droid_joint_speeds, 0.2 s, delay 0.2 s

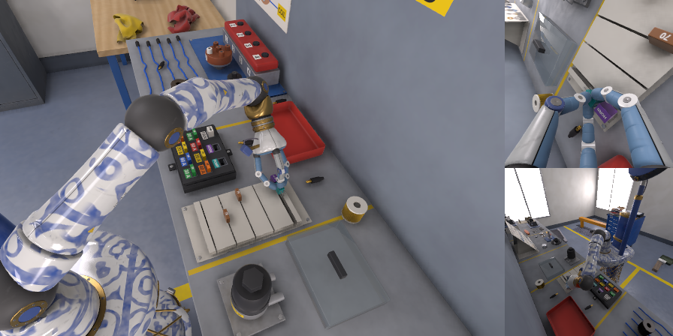R joints -40 58 9 59 -46 92 -50, 551 253 52, 21 -68 -70, -19 67 -71, 7, tips 0 -4 145, 12 6 146, -14 7 146. Torso joints 477. Camera 384 -188 677, 13 62 -77, 99 -14 5

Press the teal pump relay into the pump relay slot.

[0.00, -0.12, 0.00, -0.04, 0.01, 0.11, -0.11, 1.00, 0.000, 0.000, 0.000, 0.000, 0.000, 0.000, 0.000, 0.000, 0.000, 0.000]
